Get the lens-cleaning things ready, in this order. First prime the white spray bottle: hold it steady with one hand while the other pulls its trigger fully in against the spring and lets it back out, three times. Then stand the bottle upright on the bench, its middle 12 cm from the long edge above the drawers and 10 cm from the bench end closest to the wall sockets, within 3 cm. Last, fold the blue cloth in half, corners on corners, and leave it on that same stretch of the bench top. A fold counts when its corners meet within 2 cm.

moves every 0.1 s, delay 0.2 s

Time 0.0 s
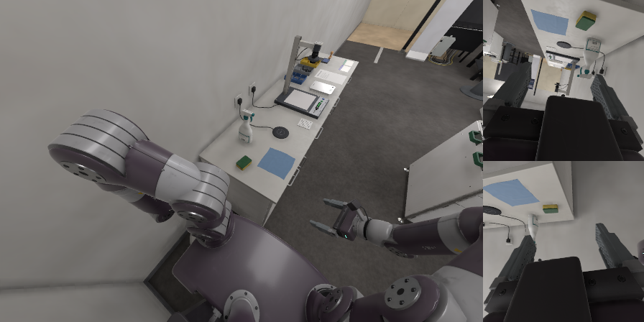C555 R572654297450567554434511425094e587549254 L471648325551558563419506559094e448546286

hold
R500501500 L500501500
R500505500e500506500 L500505500e500506500
R500511499e499512499 L500511500e501512500
R500517499e500518499 L500517499e501517500
R500522500e502522501 L500522499e498522500
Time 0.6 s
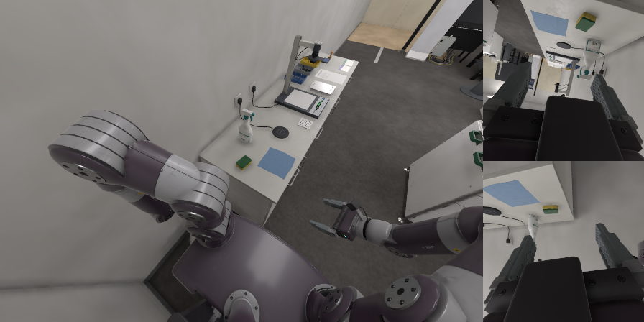C555 R572655297450567554434511425094e587549254 L471649325551558563420507559094e448546286

R500526500e503526503 L500526500e494526501
R500525500e502525502 L500525500e497525501
R500523500e501523501 L501523500e499523500
R500521499e500522500 L501521499e500522500
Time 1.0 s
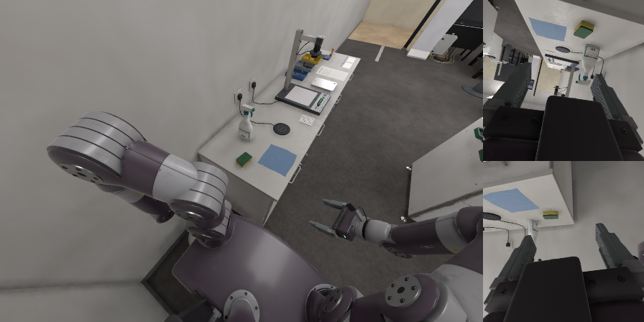C555 R571656297450567554434511425094e588550255 L471650325551558563419507559094e446548287

R500521499e500521499 L500521499e501521500
R500521499e499521499 L500521499e502521500
R500521500e499521499 L500520500e502521500
R501522500e500522500 L500522500e500522500
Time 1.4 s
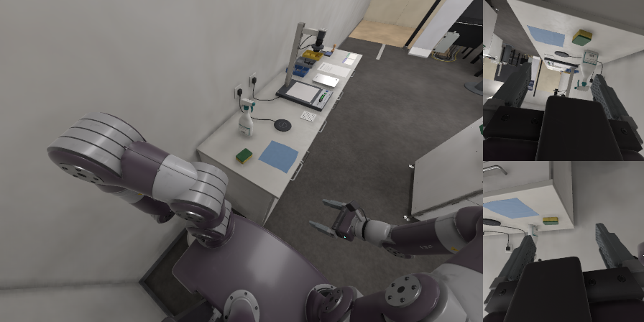C555 R571656297450567554434511425094e588550255 L471650325551558563419507559094e446548287

R501521500e500522500 L500521500e500522500
R500521500e500522500 L500521500e500522500
R500521499e500521500 L501521499e500521500
R500522499e500522500 L501522499e500522500
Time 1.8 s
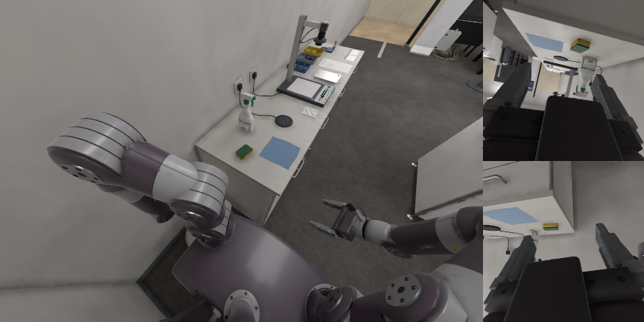C555 R572656297450567554434511425094e588550255 L471650325551558563419507559094e446548287

R500521500e499521499 L500521500e501521500
R500519500e498520499 L500519500e503520500
R500516500e497518497 L500516500e505517499
R500511499e497513497 L500511499e506512499
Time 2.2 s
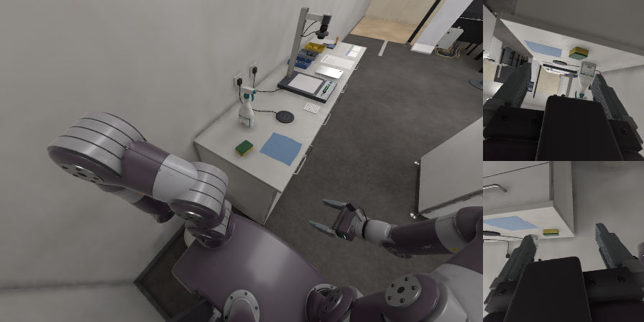C555 R572656297450567554434511425094e588550255 L471650325551558563419507559094e447548287

R500505499e498506499
hold
L500500500
hold
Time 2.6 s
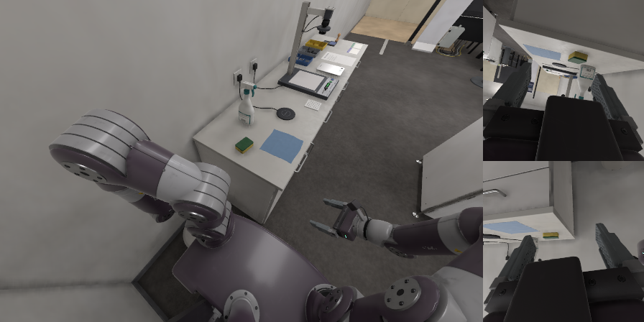C555 R571654297450567554434511425094e587549254 L471648325551558563419506559094e449546286

hold
R500500501500498498500 L500500500500502501500
R499499502500495496500 L501500501500505503500
R499499503500492493500 L501500503500510506500
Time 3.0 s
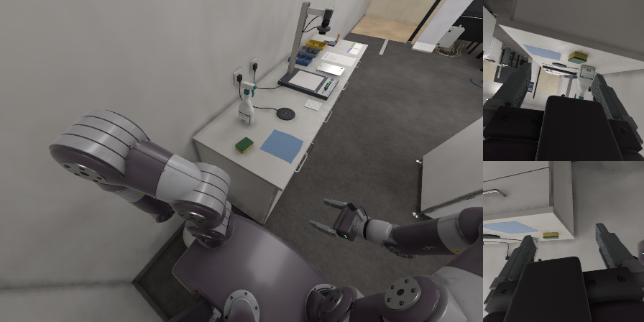C555 R571654297450568554435512425094e587549254 L471648325552558563420506560094e448546287

R498500503500489491500 L502500504501513508500
R498499504500487489500 L502500504501515508500
R498499505501486488500 L502500503500516509500
R498499505501486488500 L501499503500516509500
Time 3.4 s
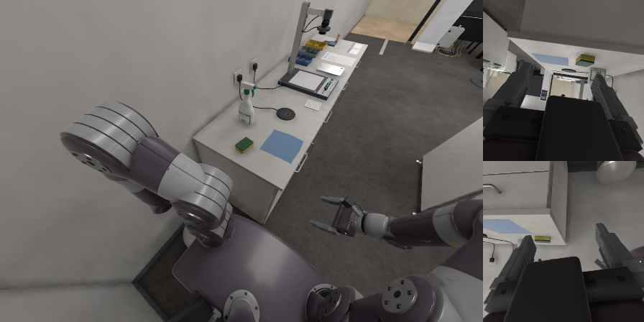C555 R571654299451574546450519416094e582547255 L472649327556564553432498574094e452545290

R498499505501486488500 L502499504501516509500
R498499505501487488500 L502500505501516509500
R498499505501487488500 L502499505501516509500
R498498505501487488500 L501499506502516510500
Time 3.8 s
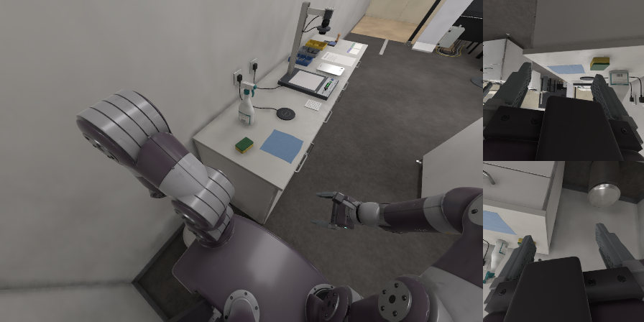C555 R570654301457582537473528408094e577545256 L473649328558571539453489588094e457542293

R498498506501487487500 L501499506502516510500
R499498506502486487500 L501499507502516510500
R499498506502486488500 L501499508503515509500
R498498506502487488500 L502499509503515510500
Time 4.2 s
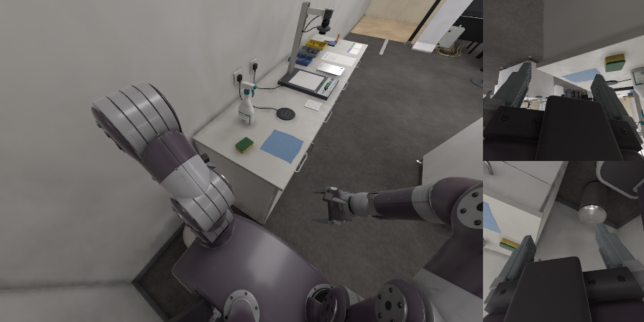C555 R569654304467589531498532405094e571543256 L474649331555579527479482596094e462540295

R498498507503487488500 L502498509503515510500
R498498507503487488500e495499499 L501498509503515510500e506495505
R498498507503487488500 L501498510504515510500
R498498508504487488500 L501498512504515510500
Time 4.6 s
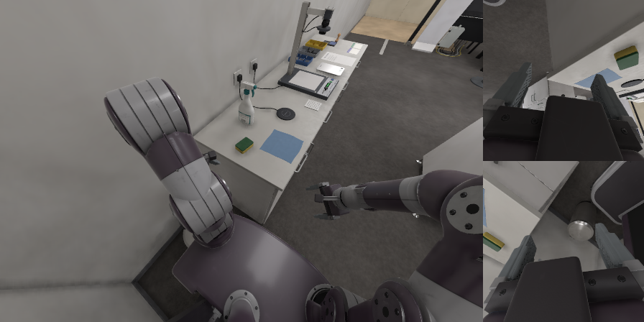C555 R568654307479594528527533410094e567542257 L474649336546587518508476597094e466539296

R498498509504487488500 L501498513504514511500
R498497509504487488500 L502498513505514511500
R498497508505487488500 L502498513506514510500
R498497509506487488500 L501497515506514510500
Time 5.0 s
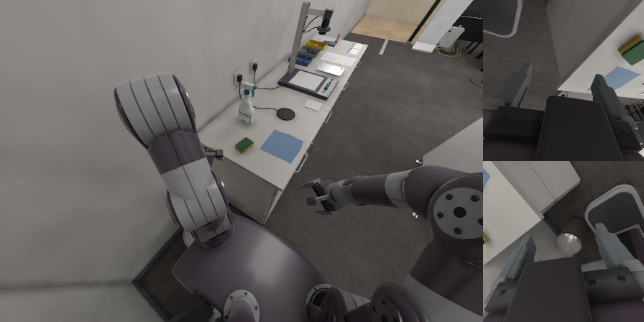C555 R567653311491595531550531419094e563541257 L475649342535593515533473590094e469538297

R497497509506487488500 L501496516506514511500
R497496510506487489500 L502497517507514511500
R497496510506487489500 L503497518507513511500
R496496511506487489500 L503496520508513511500
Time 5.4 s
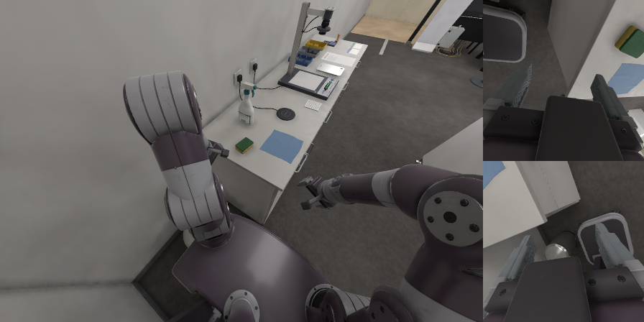C555 R566652316500593538570527434094e560541256 L475648349523596517556473578094e472538298

R495496511507487489500 L503495521509513511500
R496496512508487490500 L503495521509513510500
R496496512508487490500 L503495521509512510500
R495496511508487491500 L503495523510512510500
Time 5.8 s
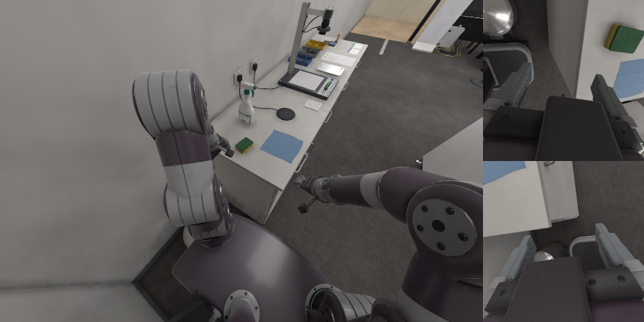C555 R565651320506588547584521450094e557543254 L476647357513596525572474564094e474538299

R495496511507488492500 L504495525511513510500
R496496508506491494500 L505494527511513509500
R497497505504495497500 L505493528511512509500
R498498502502498499500 L505493529512511508500
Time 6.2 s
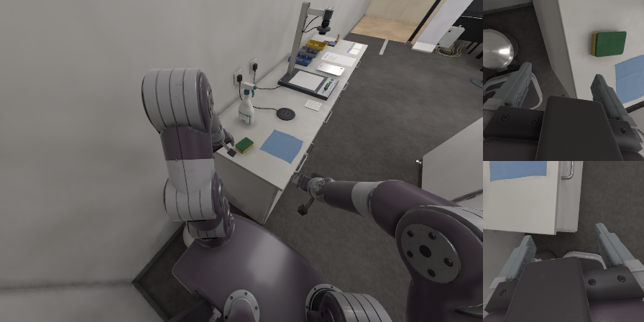C555 R563650325508582556593514467094e555548251 L478645369505593537587478545094e476538303

L506493530513512507500
Re500500501 L507493531513512507500e502513502
L507492530513511506500
L506493525511509504500
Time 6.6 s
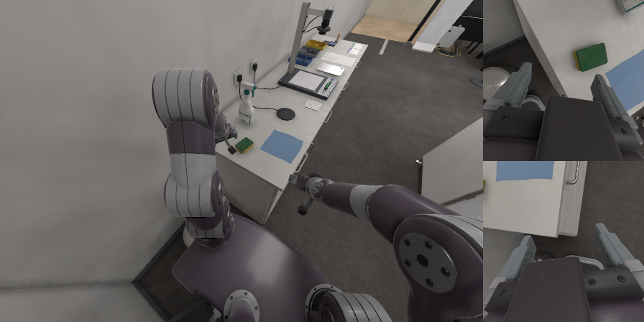C555 R562649326507581558594514469094e555548250 L480642382503585553595482525094e477541306

L505494518509507503500
L504495515508507502500
L504495515507507501500
L504495514506507500500e498513500
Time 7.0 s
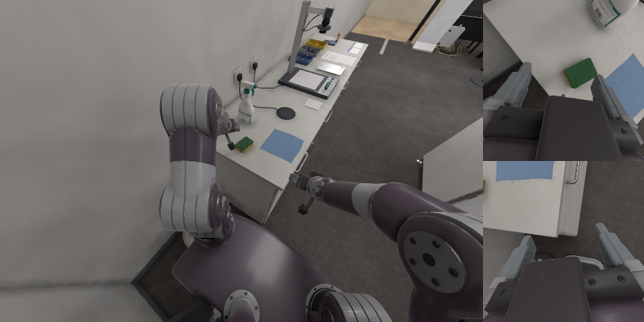C555 R562648326507581558594514469094e555547250 L483639392504577563598486511094e477548303

L503496514506506500500e498506505
L503496517508506501500
L503495519508507501500e499510507
L504493517508507501500
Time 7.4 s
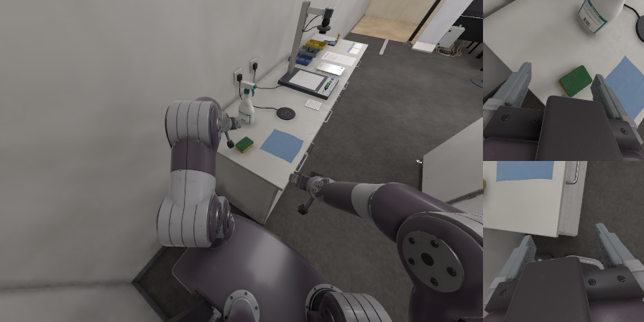C555 R562648326507581558594514469094e555547250 L484638398509572569599486502094e477554304

Re500500501 L506492524511509501500e498517507
L508491531513512500500
Re500500501 L509491534514513500500e496519519
L510490534514514499500
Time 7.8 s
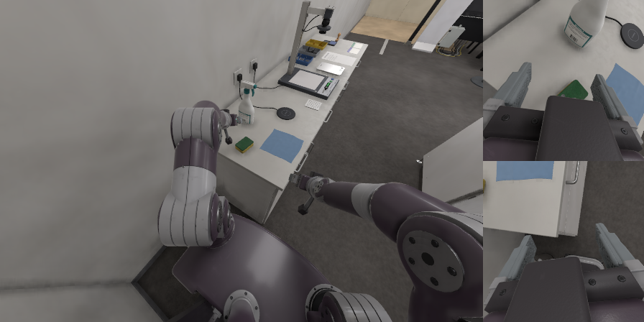C555 R562648326507581558594514469094e555547250 L487635410519562577598488486094e476560309

L509490532514514499500
L509491530514514498500
L509491529514514498500
L509491528513514498500
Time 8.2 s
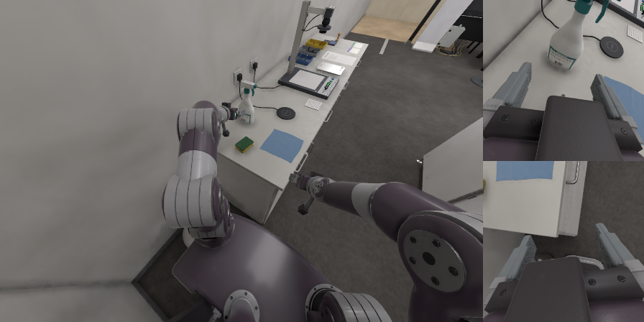C555 R562648326507581558594514469094e555547250 L491632424536546581593491464094e474568319

L509491526512514499500
L508492522512513499500
L505494515509510499500
L503496508506506499500
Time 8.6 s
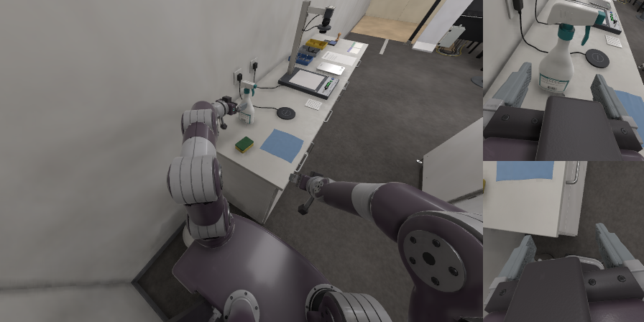C555 R562648326507581558594514469094e555547250 L495629436553531579584498445094e471577330

R501499498
L501497499501501500500
hold
hold
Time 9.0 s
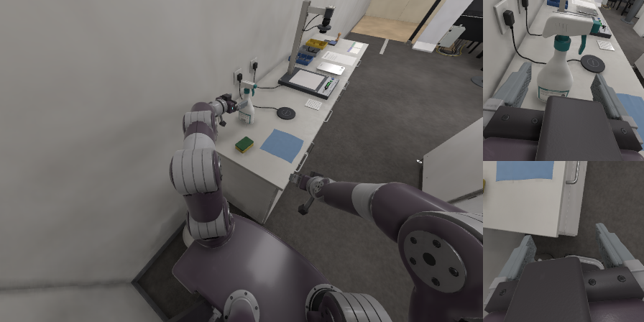C555 R562648326507581558594514469094e555547250 L496628439558526577580500440094e470580333

hold
hold
L500498497
R501498497
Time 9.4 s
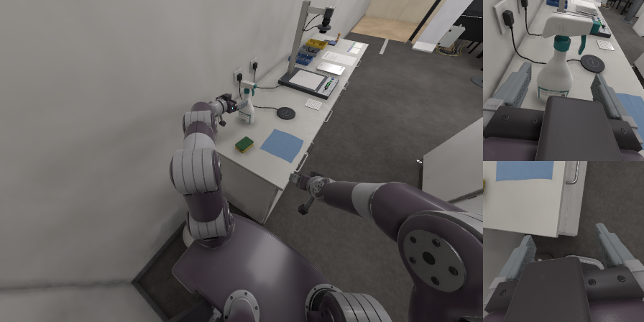C555 R562648326507581558594514469094e555547250 L496628439558526577580500440094e470580333

hold
L501498498
hold
L500499498500500500489
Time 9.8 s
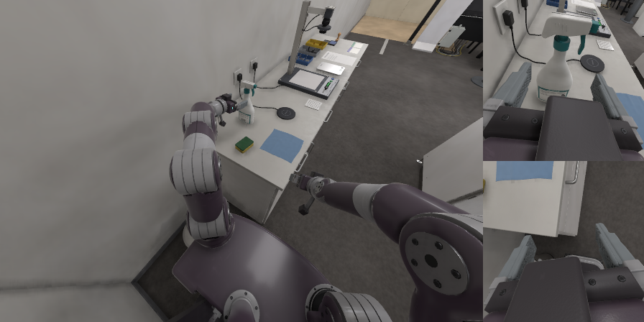C555 R563648326507581558594514469094e555547249 L496628438558526577580500440094e470580333

L502500502
L505501508500499500473
L510502517500498500500
L514503525501497500485
L516503527
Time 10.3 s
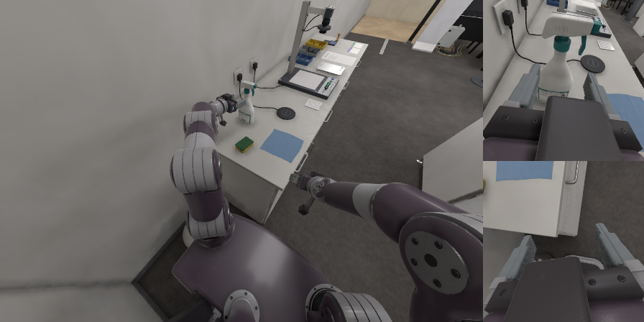C555 R563648326507581558594514469094e555547250 L498629442557526578581500441059e471582336

L516502525
L514501521500499500500
L513501517
L510500513
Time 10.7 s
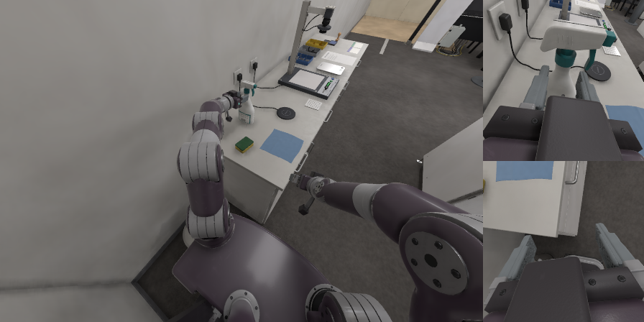C555 R563648326507581558594514469094e555547249 L504631453556526579582500442044e474589344

L507500508
L504499504
hold
hold
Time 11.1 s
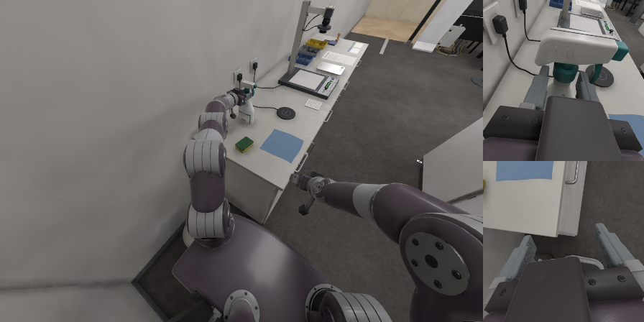C555 R563648326507581558594514469094e555547249 L508632459555527579582500443044e476593348

L500498499501500500496
hold
hold
L500498499500500500460
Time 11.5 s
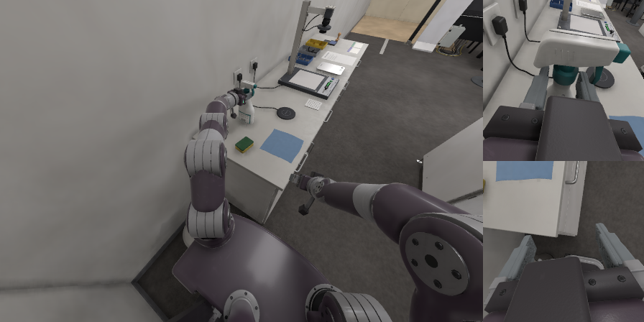C555 R563648326507581558594514469094e555547249 L509632459555526579582500443040e476593348

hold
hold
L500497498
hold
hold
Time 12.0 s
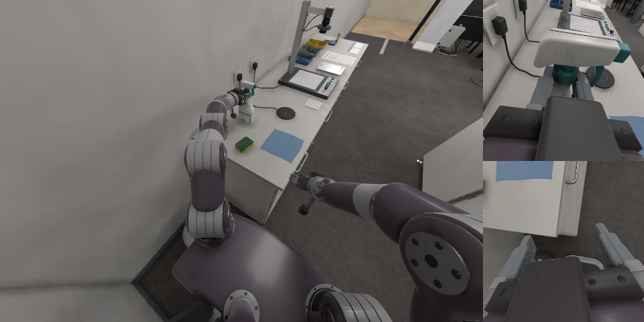C555 R562648326507581558594514469094e555546249 L509632459555526579582500443033e476593348

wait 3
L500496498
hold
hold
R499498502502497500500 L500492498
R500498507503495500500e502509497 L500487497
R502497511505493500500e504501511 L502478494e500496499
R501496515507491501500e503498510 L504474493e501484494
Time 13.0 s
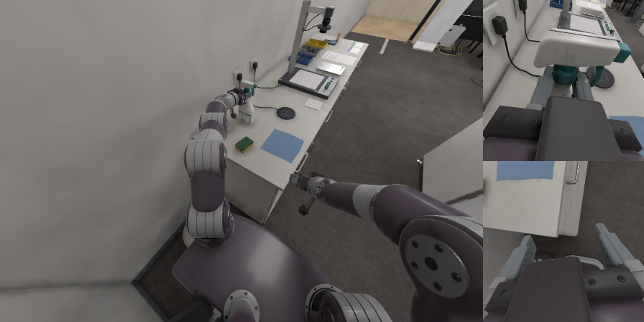C555 R562648327506580559595514472094e556549247 L508631458555527579582500443033e476591347

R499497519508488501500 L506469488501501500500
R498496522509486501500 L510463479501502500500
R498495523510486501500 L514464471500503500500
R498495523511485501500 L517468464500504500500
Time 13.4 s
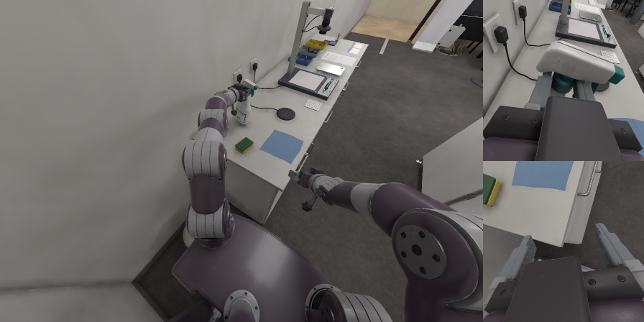C555 R563648335496574567598516487094e559551255 L510622455555526579582500443036e477583341

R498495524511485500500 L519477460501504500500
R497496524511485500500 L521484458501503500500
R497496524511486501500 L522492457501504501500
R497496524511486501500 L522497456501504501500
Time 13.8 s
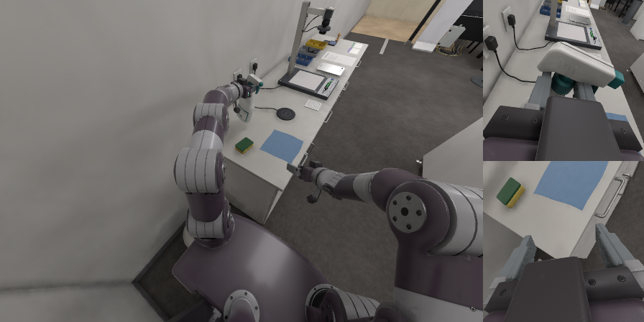C555 R561647347478563575597517515094e564555264 L518611438559526577579499439036e479572328

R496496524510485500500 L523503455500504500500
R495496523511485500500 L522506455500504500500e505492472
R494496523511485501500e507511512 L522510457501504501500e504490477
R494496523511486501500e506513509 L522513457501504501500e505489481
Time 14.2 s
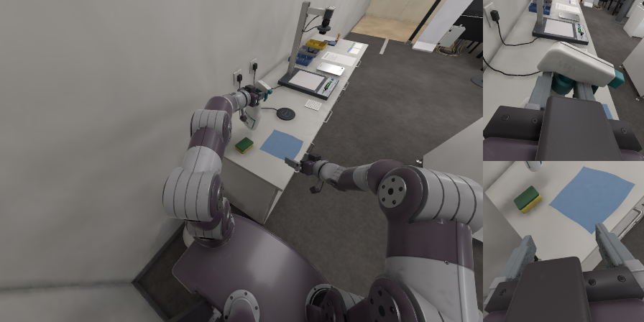C555 R560646357463553576592515535094e569562274 L526612422562526574577499436035e481568314

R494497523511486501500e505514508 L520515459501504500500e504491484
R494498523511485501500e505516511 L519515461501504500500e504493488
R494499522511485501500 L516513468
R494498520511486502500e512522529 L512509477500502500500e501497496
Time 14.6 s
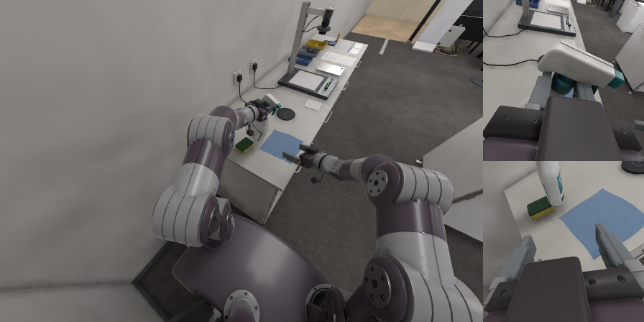C555 R557645368446542573583508556094e573572282 L534618404565526572574500433035e483564306

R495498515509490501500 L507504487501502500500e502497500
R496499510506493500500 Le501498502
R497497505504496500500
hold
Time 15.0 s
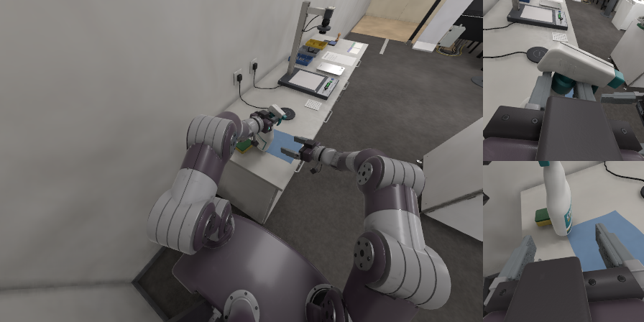C555 R554645376433533566571502571094e576579290 L538622396567526570573499431035e483562305

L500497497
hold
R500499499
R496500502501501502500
